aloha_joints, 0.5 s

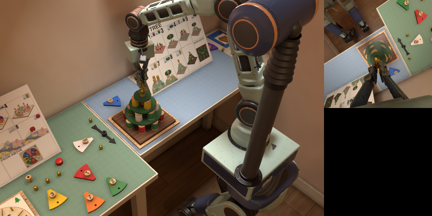R joints -16 16 4 103 -1 61 35, 457 152 227, 0 0 -100, 25 97 0, 7. Torso joints 333. Base. Camera -401 780 1125, 54 -46 -70, -65 -76 0
[-0.284, 0.273, 0.069, 1.798, -0.022, 1.072, 0.609, 0.05, 0.333, 0.000, 0.000, 0.000]

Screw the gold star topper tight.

[-0.420, 0.279, -0.091, 1.794, 0.028, 1.084, 1.677, 0.00, 0.333, 0.000, 0.000, 0.000]
